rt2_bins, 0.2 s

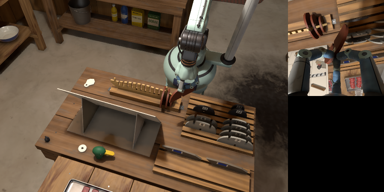R 346 8 1078, 1 3 -100, 67 74 3, 6, tips 0 -13 132, 7 6 131, -7 6 130. Base. Camera 1077 29 1882, -61 -17 -77, -29 96 2

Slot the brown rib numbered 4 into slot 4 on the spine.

0 118 95 135 130 128 179 255 128 128 128 128 128 128 128 128 128 128 128 128
